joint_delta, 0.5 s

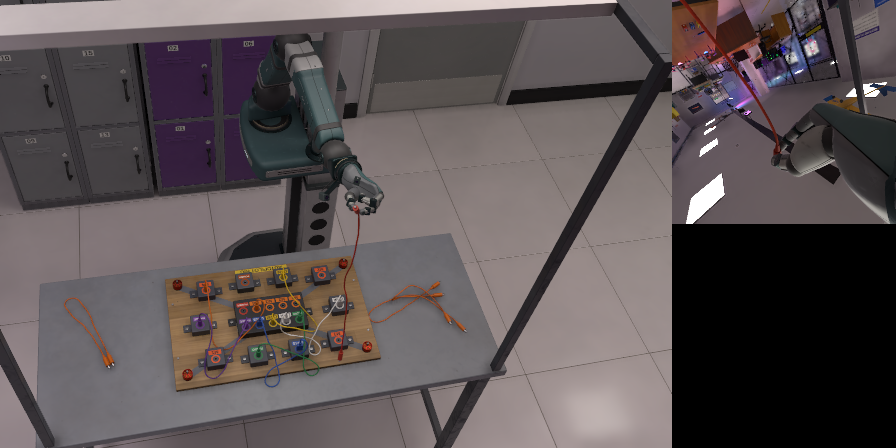R joints -95 22 85 -35 -104, 32 738 663, 52 76 39, -83 56 0, 0, tips 13 37 124, 16 59 125, 7 44 65. Torso joints 744. Base. Camera 455 1681 1846, -24 -59 -77, -96 26 10

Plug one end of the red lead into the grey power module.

R507492511497500501t501506498i501495499m500500500 B500500500
